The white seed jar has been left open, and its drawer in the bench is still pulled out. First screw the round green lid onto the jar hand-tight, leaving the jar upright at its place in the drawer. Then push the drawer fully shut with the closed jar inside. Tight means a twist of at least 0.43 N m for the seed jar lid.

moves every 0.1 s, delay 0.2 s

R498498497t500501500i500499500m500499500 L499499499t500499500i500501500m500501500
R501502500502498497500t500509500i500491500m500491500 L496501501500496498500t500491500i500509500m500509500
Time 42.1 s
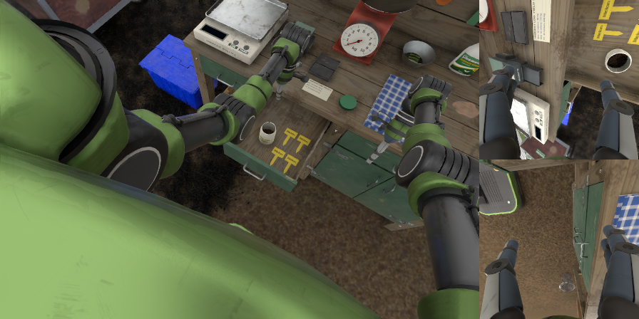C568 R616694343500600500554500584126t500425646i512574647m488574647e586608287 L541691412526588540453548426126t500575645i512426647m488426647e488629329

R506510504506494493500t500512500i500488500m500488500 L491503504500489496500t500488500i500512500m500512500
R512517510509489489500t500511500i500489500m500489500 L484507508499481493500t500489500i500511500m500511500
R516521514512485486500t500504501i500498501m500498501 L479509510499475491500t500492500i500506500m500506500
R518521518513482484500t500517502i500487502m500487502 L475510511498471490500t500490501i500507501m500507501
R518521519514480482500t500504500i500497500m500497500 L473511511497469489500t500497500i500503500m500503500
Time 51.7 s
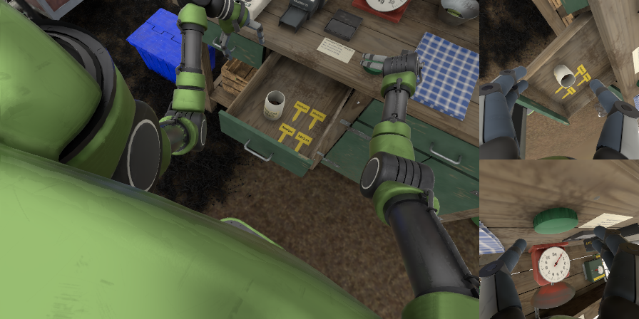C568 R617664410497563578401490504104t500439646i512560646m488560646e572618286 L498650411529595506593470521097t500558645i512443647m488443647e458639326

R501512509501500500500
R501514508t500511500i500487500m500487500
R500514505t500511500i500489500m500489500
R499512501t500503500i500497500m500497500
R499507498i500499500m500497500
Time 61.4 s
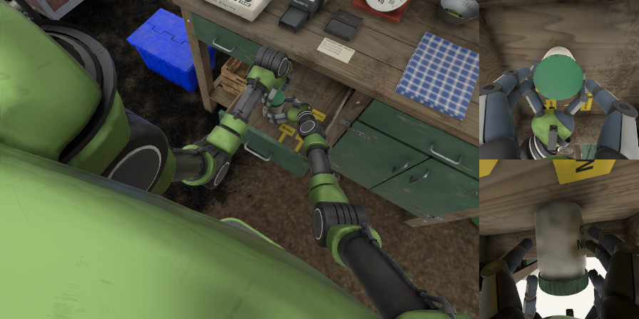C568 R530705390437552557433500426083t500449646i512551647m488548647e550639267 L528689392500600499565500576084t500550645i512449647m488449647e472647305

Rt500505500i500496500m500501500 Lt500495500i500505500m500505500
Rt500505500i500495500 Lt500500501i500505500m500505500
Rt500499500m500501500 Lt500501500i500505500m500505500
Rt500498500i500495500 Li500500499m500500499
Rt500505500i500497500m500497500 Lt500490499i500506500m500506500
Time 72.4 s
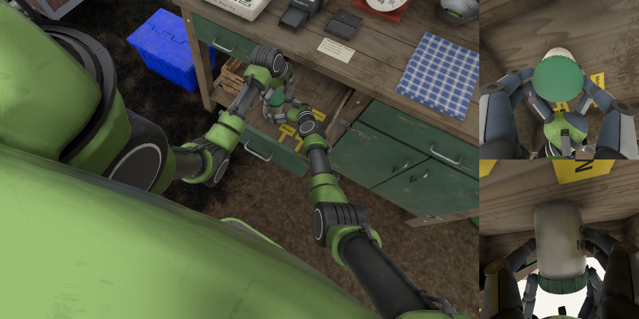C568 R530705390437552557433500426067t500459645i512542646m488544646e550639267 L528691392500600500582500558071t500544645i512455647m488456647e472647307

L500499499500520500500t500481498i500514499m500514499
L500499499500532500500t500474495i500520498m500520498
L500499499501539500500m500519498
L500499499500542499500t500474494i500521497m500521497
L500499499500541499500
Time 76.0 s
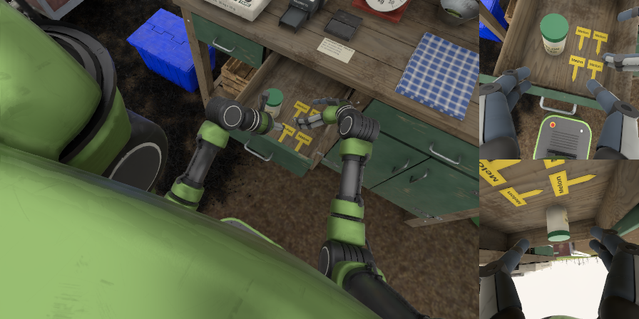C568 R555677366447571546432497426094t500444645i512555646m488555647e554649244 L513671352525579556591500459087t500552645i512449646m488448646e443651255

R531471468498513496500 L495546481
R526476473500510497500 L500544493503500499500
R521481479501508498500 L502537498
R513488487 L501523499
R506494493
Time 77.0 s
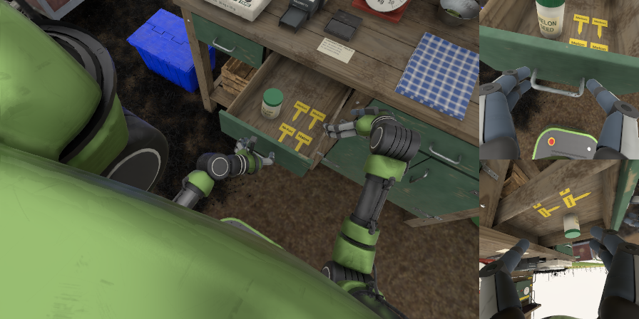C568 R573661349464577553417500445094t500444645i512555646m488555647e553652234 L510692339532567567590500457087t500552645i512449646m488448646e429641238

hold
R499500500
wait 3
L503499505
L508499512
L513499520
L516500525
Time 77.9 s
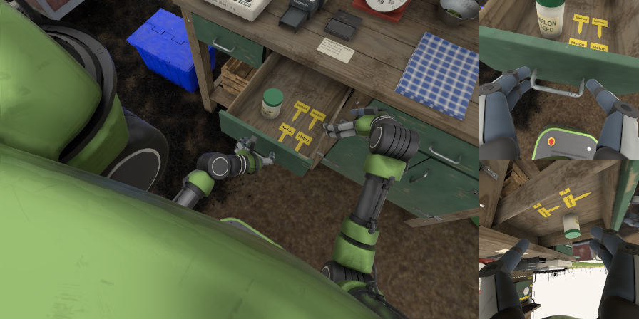C568 R573662349464577553417500444094t500444645i512555646m488555647e553652234 L510692339532567567590500457087t500552645i512449646m488448646e429642238

L521499534
L527499544t500501501
L532499552t500502501
L534499557
L537499560t500503501
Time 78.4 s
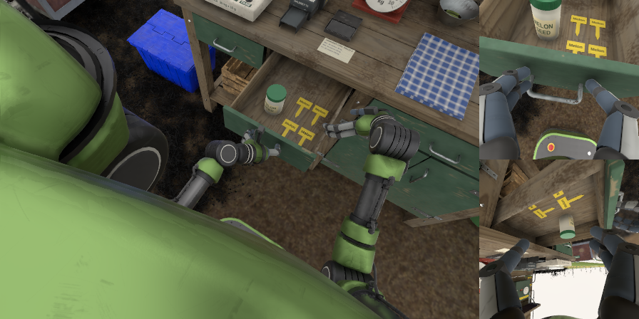C568 R573661350465577554417500444094t500444645i512555646m488555647e554652235 L517692349533567566589500455085t500551645i512449646m488448646e437647249

L537499560
L537499561t500503501
L537499560
L538499561t500504501
L538499560
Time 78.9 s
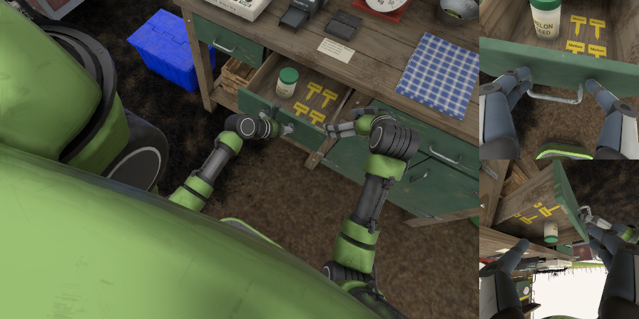C568 R573661350464577554417500445094t500444645i512555646m488555647e554652234 L529692368534567566589500455085t500551645i512449646m488448646e450653270

L538499560
L538499559
L537499558
L535499555
L532499550
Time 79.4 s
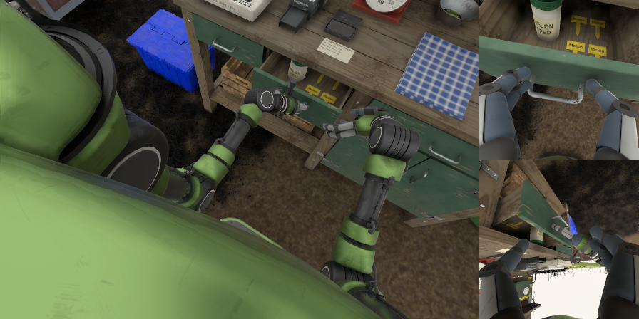C568 R573661349464577554417500444094t500444645i512555646m488555647e554652234 L545692394534567566589500455086t500552646i512449646m488448646e465652292

L528499544
L524499538
L520499532t500504500
L517499527
L513499521
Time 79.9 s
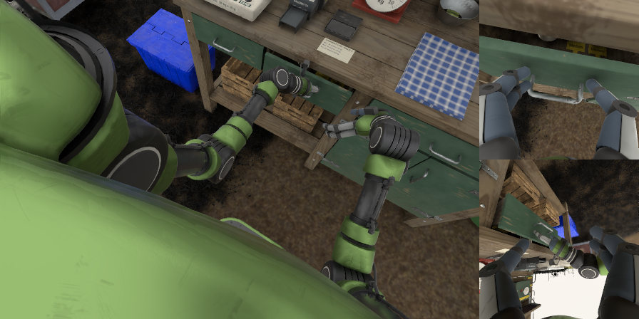C568 R573662349464577553417500445094t500444645i512555646m488555647e553652234 L557692412534567566589500455086t500552646i512449646m488448646e477644311

L509499515
hold
hold
hold
L498494501
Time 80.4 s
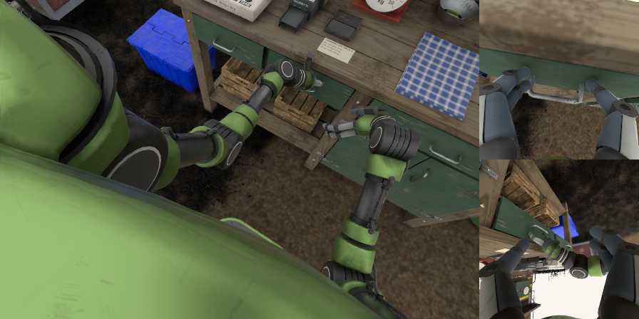C568 R573661349464577554417500444094t500444645i512555646m488555647e554652234 L561692418534568565589499454086t500552646i512449646m488448646e481640318

L489490492
L479484480
L471482469t500500499
R498498497 L467481465t500498500
L469481467t500497500
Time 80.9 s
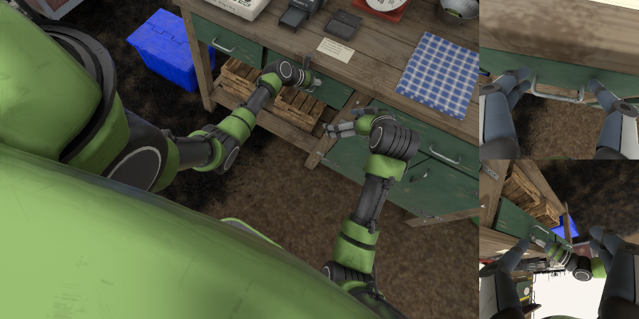C568 R573662349464577553417500444094t500444645i512555646m488555647e552652233 L557690415533567567590500456090t500555646i512449646m488448646e477643313

L472485472
L479489478
L487493487
hold
hold
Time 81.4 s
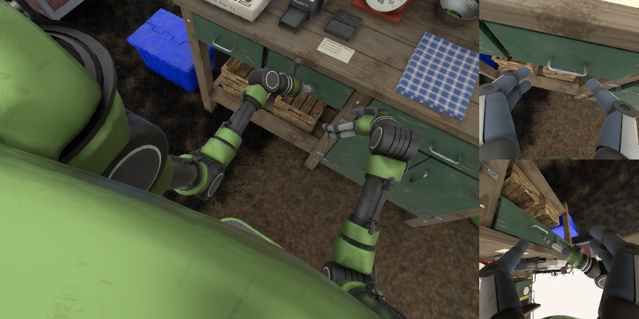C568 R573662349464577553417500444094t500444645i512555646m488555647e553652233 L545683403532567567590500457087t500553646i512449646m488448646e468650299

hold
hold
hold
hold
hold
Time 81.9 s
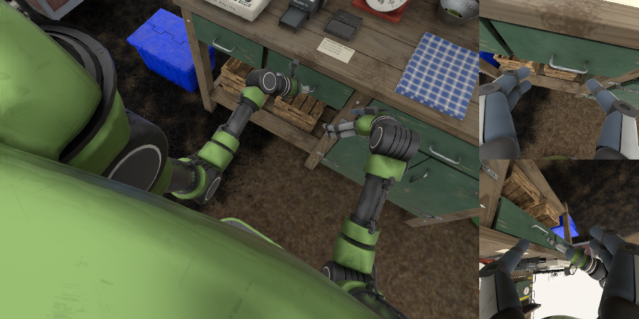C568 R573662349464577553417500444094t500444645i512555646m488555647e553652233 L544682401532567567590500457087t500553646i512449646m488448646e466650297

hold
hold
hold
hold
hold
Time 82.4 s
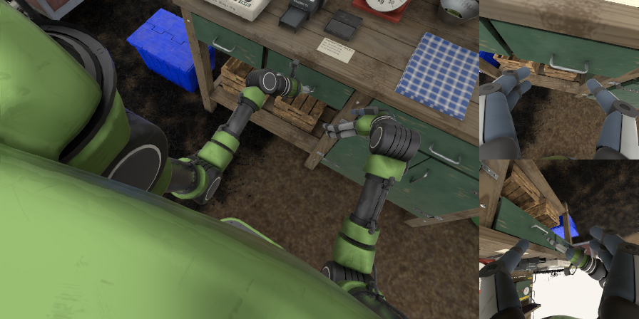C568 R573662349464577553417500444094t500444645i512555646m488555647e553652233 L544682401532567567590500457087t500553646i512449646m488448646e466650297

done
